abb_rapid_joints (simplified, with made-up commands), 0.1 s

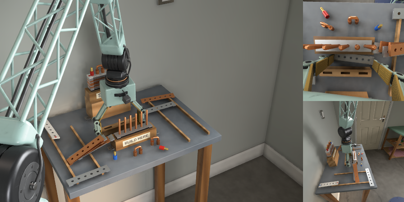R joints 41 59 102 0 20 -34, 615 -515 808, 0 0 -100, 12 99 0, 155. Torso joints 245. Base. Camera -597 18 1795, 74 -41 -53, -49 -87 -1
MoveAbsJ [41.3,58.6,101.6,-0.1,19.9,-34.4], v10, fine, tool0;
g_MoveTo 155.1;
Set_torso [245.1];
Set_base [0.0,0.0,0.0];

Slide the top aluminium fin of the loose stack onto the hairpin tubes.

MoveAbsJ [41.3,58.2,101.6,-0.1,20.2,-34.3], v20, fine, tool0;
g_MoveTo 146.4;
Set_base [-0.1,0.0,0.0];
